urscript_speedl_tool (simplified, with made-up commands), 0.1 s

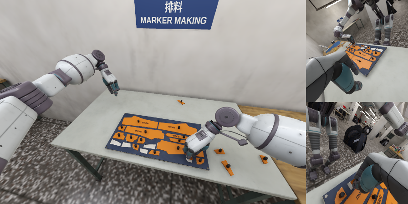R 190 537 240, -6 100 -3, -95 -6 -30, 1, tips 21 42 154, 24 71 156, 9 55 81. L -285 429 635, 6 100 -5, -80 7 60, 13, tips 21 -35 154, 23 -81 155, 9 -54 92. Base. Camera 603, 0 63 78, 100 0 0

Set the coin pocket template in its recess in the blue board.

right: speedl(in_tool([-0.006, -0.003, 0.041, 0.00, 0.00, 0.00]), a=5)
right: rq_move(255)
right: set_thumb([0.000, 0.000, 0.000])
right: set_index([0.000, 0.000, 0.000])
right: set_middle([0.000, 0.000, 0.000])
left: speedl(in_tool([0.000, 0.000, 0.000, 0.00, 0.00, 0.00]), a=5)
left: rq_move(228)
left: set_thumb([0.000, 0.000, 0.000])
left: set_index([0.000, 0.000, 0.000])
left: set_middle([0.000, 0.000, 0.000])
set_base([0.000, 0.000, 0.00])
